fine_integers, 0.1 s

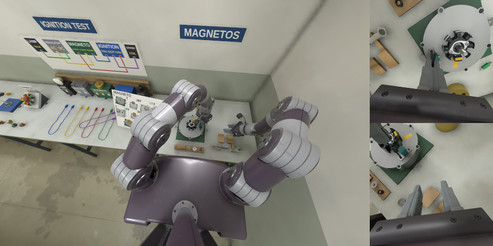R 428 -242 934, 39 48 -79, 76 -64 -1, 40. L 449 -65 941, -1 0 -100, 65 76 -1, 3. Base. Camera 9 5 1688, 49 6 -87, 11 -99 0
42804,-24200,93352,-24734,-11441,-8475,4020,44876,-6515,94057,-10823,-29444,72,330,0,0,0

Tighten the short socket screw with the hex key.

42808,-24205,93346,-24734,-11441,-8475,4020,44937,-6388,94045,-2635,-31282,79,0,-7,1,0
